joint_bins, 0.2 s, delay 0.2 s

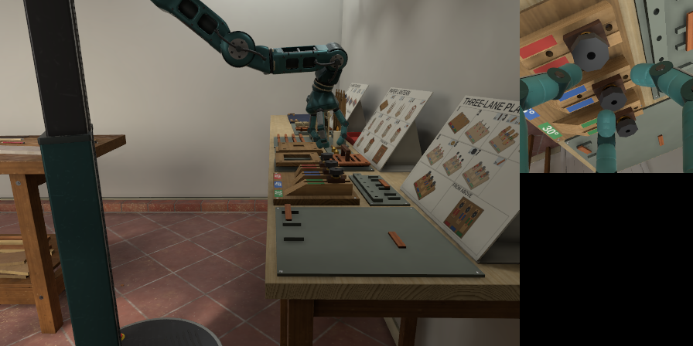R joints 19 43 50 22 -106 60, 573 -162 123, 7 -24 -97, 25 -93 26, 49, tips 0 -33 153, 28 16 153, -28 16 152. Torso joints 841. Base. Camera -27 -1055 321, 38 89 -26, 92 -39 -1

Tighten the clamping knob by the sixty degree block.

127 129 126 120 121 100 84 128 128 128 128 128 128 128 128 128 128 128 128 128
